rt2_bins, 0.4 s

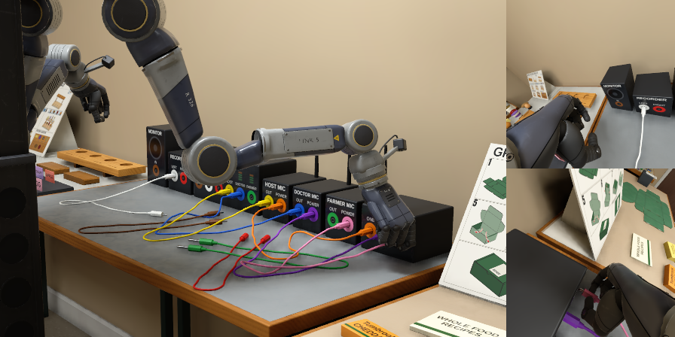R 509 -468 37, 21 29 -93, 0 -96 -29, 1, tips 19 35 106, 19 57 108, 7 45 62, -10 43 56, -22 42 51. L 362 422 210, 24 -5 -97, -70 -69 -15, 12, tips 17 -28 106, 17 -66 107, 7 -44 74, -10 -40 66, -22 -39 59. Base. Camera -671 -1445 504, 63 75 -20, 77 -64 0

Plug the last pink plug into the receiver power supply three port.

0 137 128 128 128 131 115 255 128 128 128 128 128 128 128 128 128 128 128 128 128 128 128 128 128 128 128 128 128 224 128 128 128 128 128 128 128 128 128 128 128 128 128 128 128 128 128 128
